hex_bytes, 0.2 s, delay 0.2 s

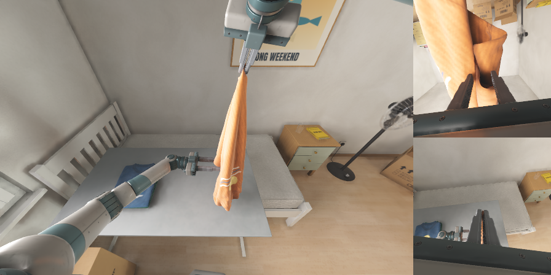R 112 107 445, 6 75 66, 97 12 -23, 5. L 65 589 466, 100 -3 -9, 9 0 100, 44. Base. Camera 921, 0 65 76, 100 0 0

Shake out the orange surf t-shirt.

800800800800800800FA4800800800800800800A78800800800
